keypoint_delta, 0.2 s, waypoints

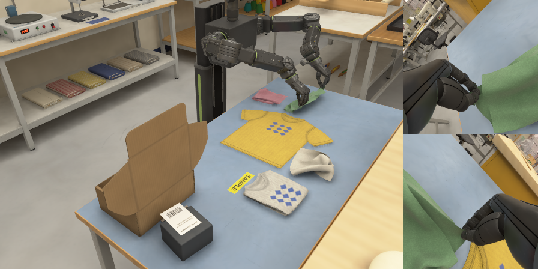R 450 821 1510, 2 100 -2, 81 -3 -59, 0, tips 12 32 105, 16 42 105, 4 41 105, -10 39 102, -23 40 92. L 596 820 1687, 2 100 -1, -78 3 62, 0, tips 13 -38 102, 19 -43 105, 3 -36 104, -11 -38 102, -23 -40 92. Base. Camera 882, -2 55 84, 100 4 0

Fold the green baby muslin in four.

R499480504505500497505499497t503521491i500488495m500495498r500500500l500500500 L501480506502500494502499494t501489495i498508496m501502499r500499500l500500500
